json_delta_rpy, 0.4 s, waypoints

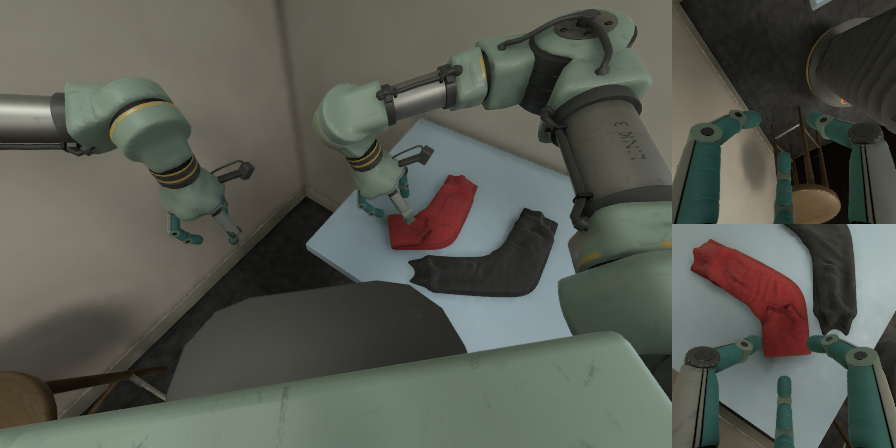R 416 -184 915, -10 -49 -87, -76 60 -25, 59, tips 0 -37 147, 32 19 146, -32 19 146. L 401 177 931, 0 0 -100, -63 -78 0, 60, tips 0 38 147, 33 -19 147, -33 -19 147. Base. Head -8 56. Camera 97 -9 1364, 55 -8 -83, -14 -99 0

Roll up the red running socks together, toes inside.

{"right": {"position": {"x": -3.2, "y": -6.8, "z": -50.5}, "rotation": {"roll": -11.6, "pitch": 2.2, "yaw": 0.1}, "grip": 0.42, "thumb": {"thumb_x": 0.0, "thumb_y": -0.8, "thumb_z": 0.0}, "index": {"index_x": 0.0, "index_y": 0.2, "index_z": 0.0}, "middle": {"middle_x": -0.1, "middle_y": 0.2, "middle_z": 0.0}}, "left": {"position": {"x": 0.2, "y": 0.1, "z": -0.1}, "thumb": {"thumb_x": 0.0, "thumb_y": -0.2, "thumb_z": 0.0}, "index": {"index_x": 0.2, "index_y": -0.2, "index_z": -0.1}, "middle": {"middle_x": -0.1, "middle_y": -0.1, "middle_z": -0.1}}, "head": {"pan": -0.1, "tilt": 0.0}}
